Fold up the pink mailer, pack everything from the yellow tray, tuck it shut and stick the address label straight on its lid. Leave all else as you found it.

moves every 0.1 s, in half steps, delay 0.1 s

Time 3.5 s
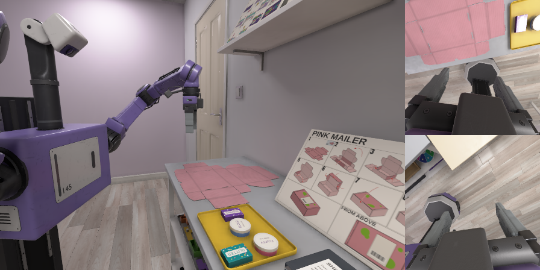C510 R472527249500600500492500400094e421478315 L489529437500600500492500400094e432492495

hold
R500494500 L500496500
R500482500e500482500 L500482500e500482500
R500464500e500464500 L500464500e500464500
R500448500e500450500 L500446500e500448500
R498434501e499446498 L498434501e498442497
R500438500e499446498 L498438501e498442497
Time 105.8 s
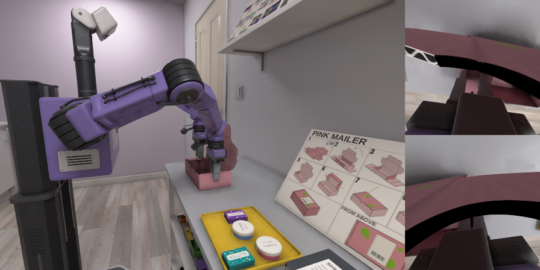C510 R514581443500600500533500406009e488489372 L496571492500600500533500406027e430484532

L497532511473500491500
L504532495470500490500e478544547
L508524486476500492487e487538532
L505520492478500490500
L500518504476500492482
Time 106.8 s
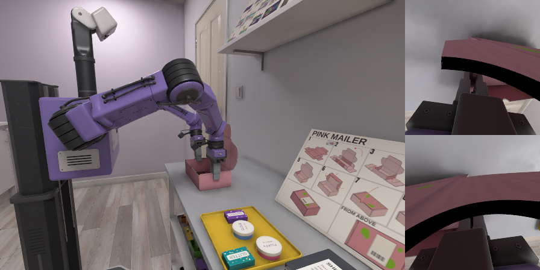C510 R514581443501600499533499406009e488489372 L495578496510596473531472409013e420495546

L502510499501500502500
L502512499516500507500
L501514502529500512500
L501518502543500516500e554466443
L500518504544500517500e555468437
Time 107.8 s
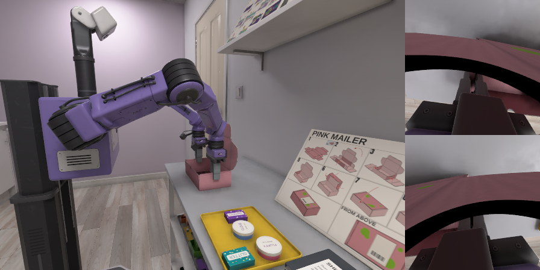C510 R514581443501600500533500405009e488489372 L495578496501600499533498406013e429488535

L502512503
L502510503504500502510
L502508503504500502509
L504506502
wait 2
L502502503509500504500
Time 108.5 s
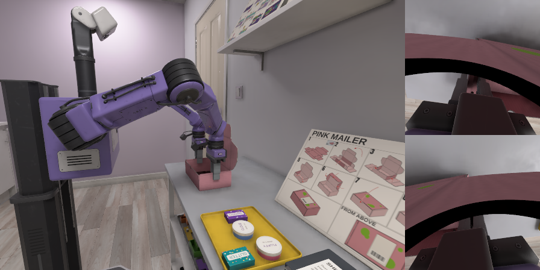C510 R514581443501600500533500405009e488489372 L495579496500600500533500406023e430488534

L504502502519500507503
L504502502527500509500
L503502501530500510504
L503502501530500510500
L503502501530500510500
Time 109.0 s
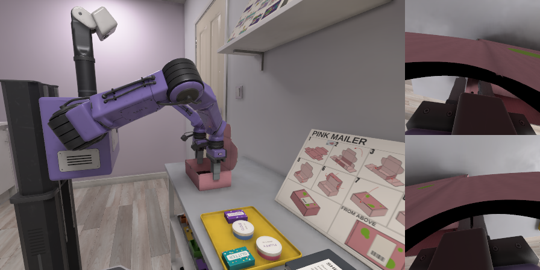C510 R514581443501600500533500405009e488489372 L495579496496599512532513406028e434486527

L503502501528500511500e530496446
L501502502527500509500
L501504502519500507500
L500506504
L500508504504500502503
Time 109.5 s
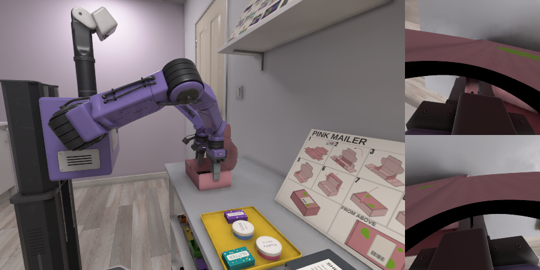C510 R514581443501600500533500405009e488489372 L495579495490595531531533411028e440484516

hold
L501504502500500500500
L501504502500500500486
hold
hold
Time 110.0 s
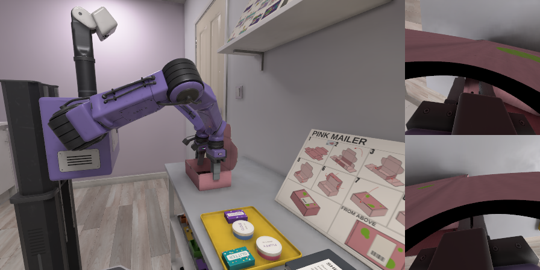C510 R514581443501600500533500405009e488489372 L495579496489594532531534411028e440484516

hold
L501504502497500499500
L503504501485500495493
L503504501472500489490
L503504501461500487500e459514578
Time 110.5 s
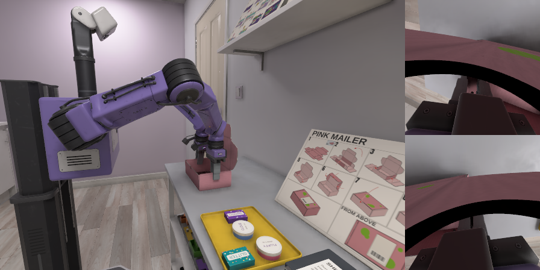C510 R514581443501600500533500405009e488489372 L495579496491596528531529410022e440484517

L503504501458500486490
L501504502464500487491
L501506502473500491491
L501506502482500495500
hold
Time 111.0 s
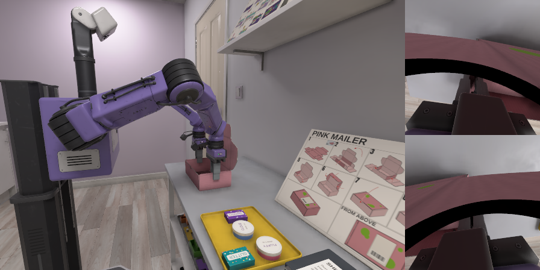C510 R514581443501600500533500405009e488489372 L495579496500600504533504406014e431487532

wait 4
L503508501
L501514502
L501520502
L501524502
L501528502
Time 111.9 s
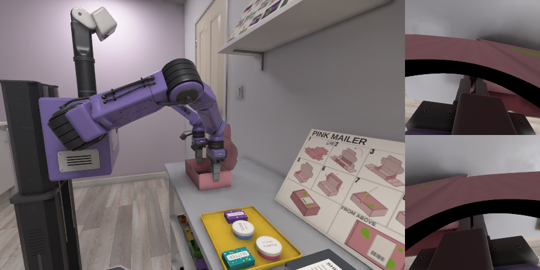C510 R514581443501600500533500405009e488489372 L495579496501600500533499406013e430488534

hold
hold
hold
hold
L501514502
L502504499e503504501
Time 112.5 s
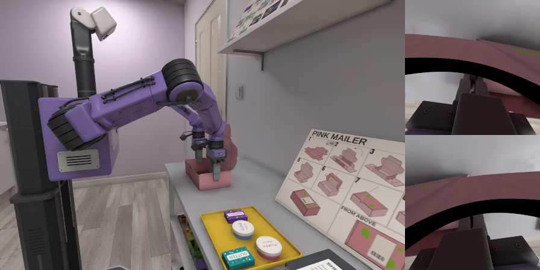C510 R514581443501600500533500405009e488489372 L495579496501600500533499406013e430488534

L503504493
L505508490502500503515
L507522484505500504500
L507538484508500505528
L505550492512500504500
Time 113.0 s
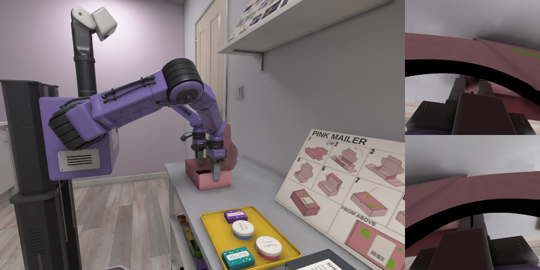C510 R514581443501600500533499405009e488489372 L496580494500600501533500406029e431489533

L503552501513500506500
L500540507512500504500
L498522515508500502486
L496508517503500501500e495506510
L496504512497500499500
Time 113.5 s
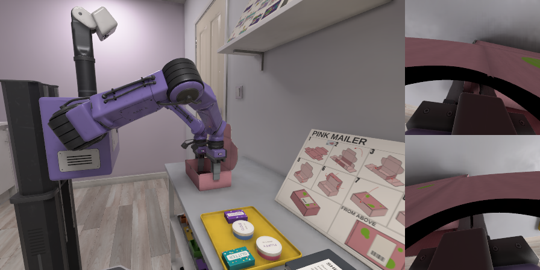C510 R514581443501600500533499406009e488489372 L496588495497600509533509406032e436491528

L497504511
hold
hold
L500504507501500502490
L500504507501500502490
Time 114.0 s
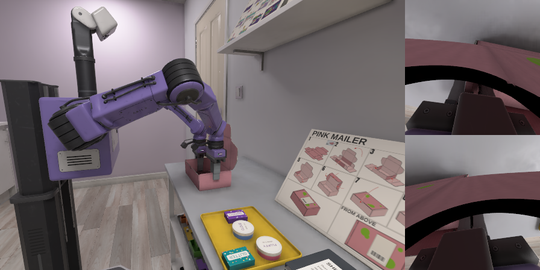C510 R514581443501600500533500406009e488489372 L495588496498600507533507406030e435492530

L500504507501500502490
L500504504503500501490
L500504504503500501490
L501504502503500501490
L501504502503500501490
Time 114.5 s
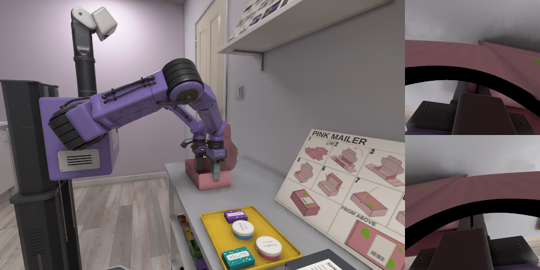C510 R514581443501600500533500406009e488489372 L495588496498600506533506406017e434492531

L503504498497500499492
L504504495491500496492
L504504495491500496493
L502504496494500499493
hold
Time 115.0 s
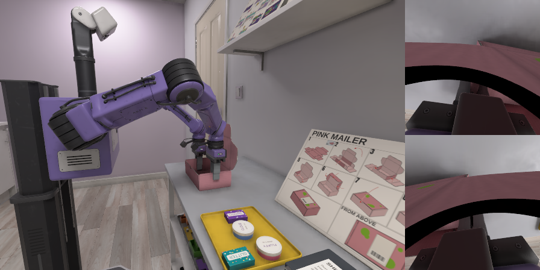C510 R514581443501600500533499406009e488489372 L495588496500600501533500406013e433493533

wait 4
L502510499
L502516499
L502522499
L502526499
L502532499
L502532499
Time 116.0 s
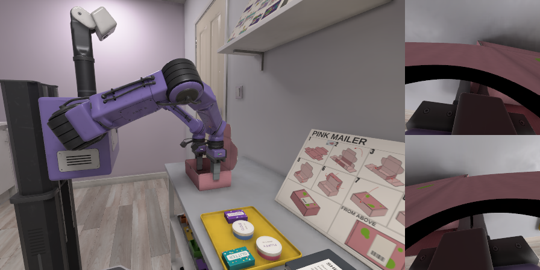C510 R514581443501600500533500406009e488489372 L495589496501600501533500406013e433493533

L502532499
hold
hold
hold
R503506501 L500512500
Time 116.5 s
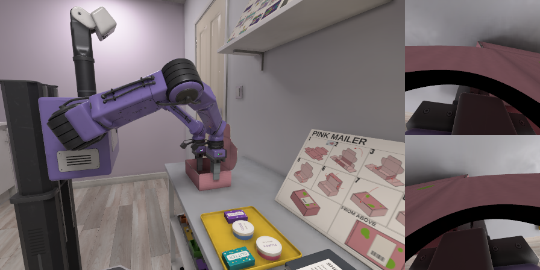C510 R514581443501600500533500405009e488489372 L495590496501600501533500406013e433493533

R504500502501500502513 L502502499498500501512
R504498502 L501500497
L502496499
hold
hold
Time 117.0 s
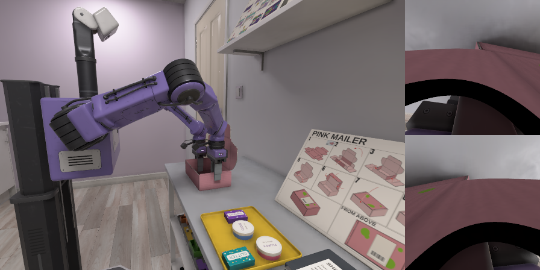C510 R514581443500600500533500405022e488489372 L496590496500600500533500406025e433493533

hold
hold
hold
hold
R499500498 L497500499
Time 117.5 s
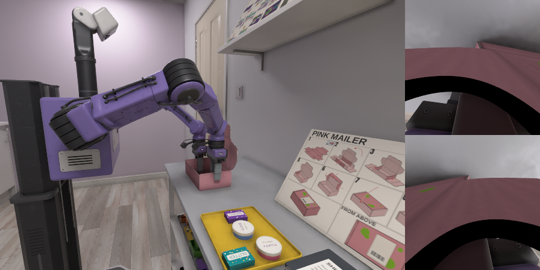C510 R514580443500600500533500405022e488489372 L496590496501600500533500406025e433493533

R498500497 L497500499
R498500497
hold
hold
hold
L500466500e489488505
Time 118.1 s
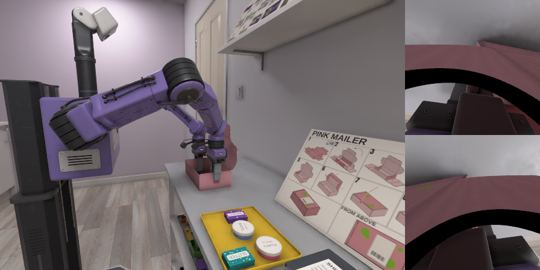C510 R514580443500600500533500405022e488489372 L495590496501600500533500406025e433492533

R500494500 L500430500500500500497e480472506
R498468501 L499404498e473460505
R497442502 L500406496e477460500
R493446516 L505434482e494472490
R491470527 L511468472e509486480
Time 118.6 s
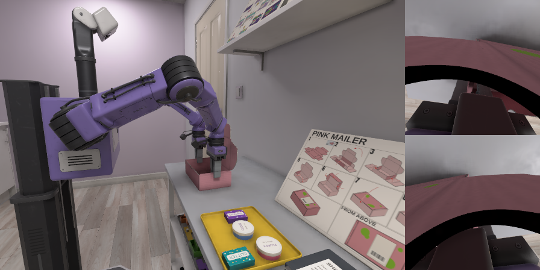C510 R514576443500600501533500406022e487487371 L495577496501600500533500406022e429487534

R493502526 L510500475e517500482
R495520515 L507520484
R499526506 L501526494
R498524501 L499524498
L498522501
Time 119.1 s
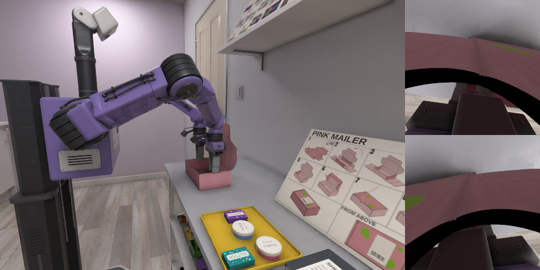C510 R513574447500600500533500405022e487486374 L497574492500600500533500406022e431486532

R499524498
L501520502
hold
hold
hold
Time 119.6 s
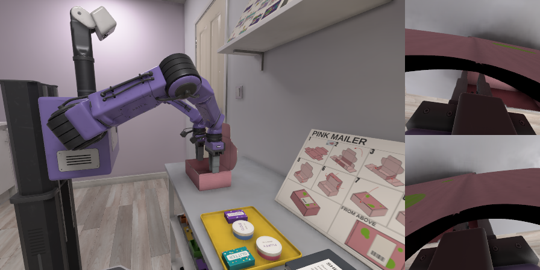C510 R512574447501600500533500405022e487486375 L496574492501600501533500406022e431486531

R499522498499500503500
R499516498 L501514502
R499506498e503506493 L501500502
R505488482e500498477 L500486507498508501500
R517466456e494488449 L496470517497524499500
R529456425e489482426 L492458524498538497500
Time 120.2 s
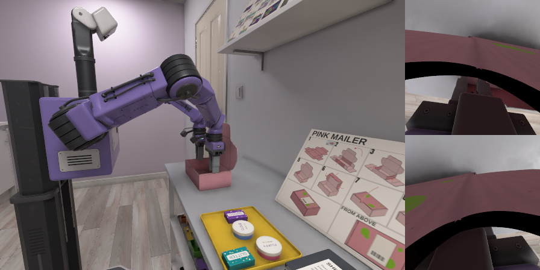C510 R513574447500600500533500406022e487486374 L496574492500600501532501405022e430485531

R534462401e489488410 L488450526497546495500
R534480389500498500500e487498404 L488452526497548495503
R532496381500496500500e484508399 L491454527498548497500
R526504380501486497500e477516392 L492456529498548497500
R520508377503474493500e469526383 L494454528498548497500
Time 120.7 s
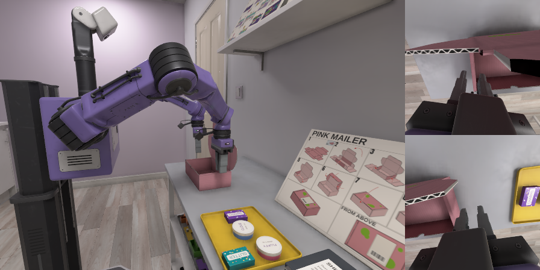C510 R519568427500600501534500406022e484485356 L495564497503600498501498400025e423485538

R515508377506464491500e462540375 L494454528498548497500
R512510377508458490500 L494454528498548497500
R515510377508456490515 L495454527498548497503
R515512377507456489500 L496454528500548496500
R513512378507456489517 L498452527500548496503
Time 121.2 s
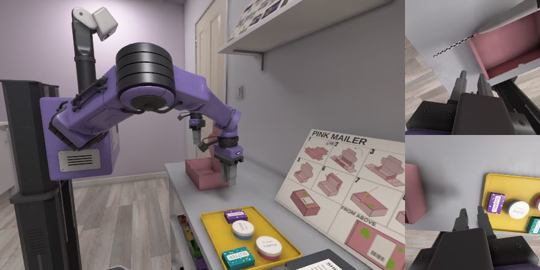C510 R523569401505600506555502417036e475493330 L493555503505600495466497406026e417486544

R513514378507454489500 L503452527498548497500e487510513
R518524382507454489515 L510454524498548497500e495510508
R524542388507454489500 L518458522498548497500e504510502
R522544411506464491503 L528462518498548497500e514508496
R514532447504478495500 L538466512498548497503
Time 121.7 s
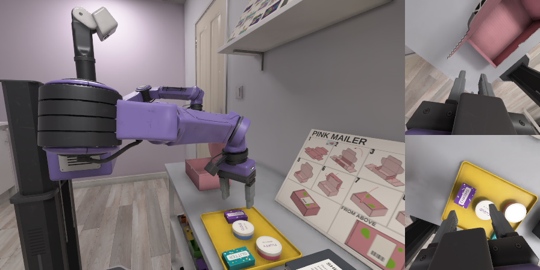C510 R526573376510598515580501439068e460508311 L494545509505599492435497424029e414488546

L545474507498548497500
R501504494 L550480504499548494500
L550484501497548495500
L552484500499548494500
L542488500500538496500
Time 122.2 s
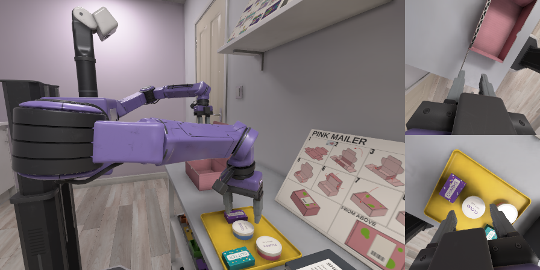C510 R528577369511598518585500448071e456513308 L504539510505599488413498451032e421489542

L527492497501524497503
hold
hold
hold
hold
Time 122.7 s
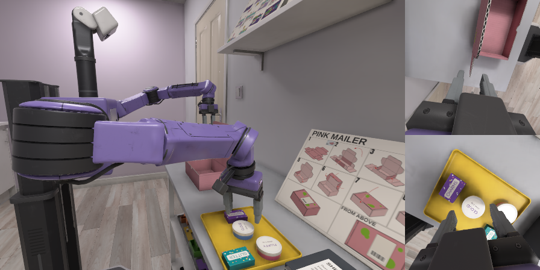C510 R528577369511598518585500447071e456513308 L509537510504599487405499468035e426490539

hold
R500524500
R500546500
R500560500
R502558499
R500546500
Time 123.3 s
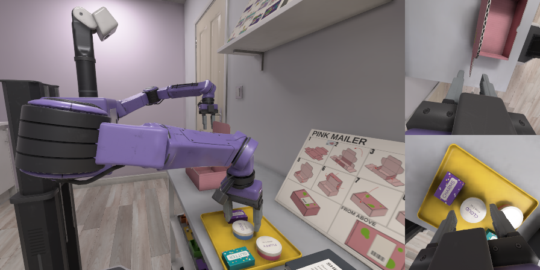C510 R528584369511598518585501447071e457513309 L509537510504599487405500467035e426490539

R500534500
hold
R500508500
hold
hold
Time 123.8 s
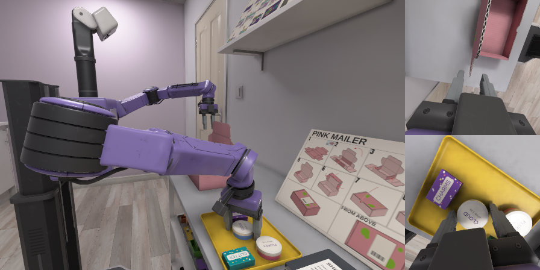C510 R528590369511598518585500447071e459512309 L509537510504599487405500467035e426490539

R500500500500500500482
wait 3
R500500500500500500494
hold
R500498500
R500486500
R500468500
R498440501
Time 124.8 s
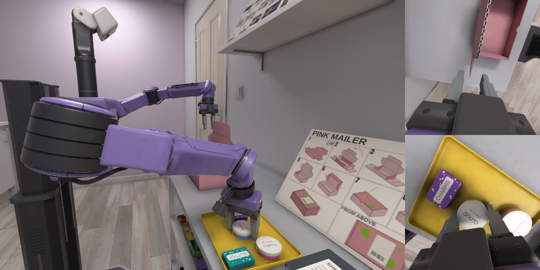C510 R528589369511598518585500447058e459512309 L509537510504599487405500467035e426490539

R498422501
R498436501
R500464500
hold
hold
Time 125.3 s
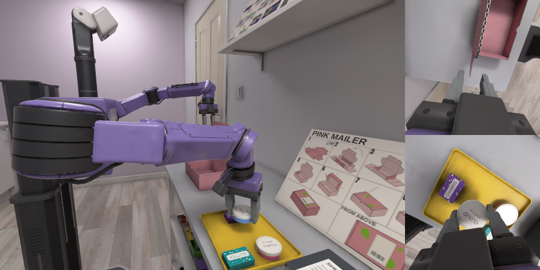C510 R528578369511598518585500447058e456512308 L509537510504599487405500467035e426490539

hold
hold
R493468530499510498500
R485440563500522500500
R480438600500530500500e538452530
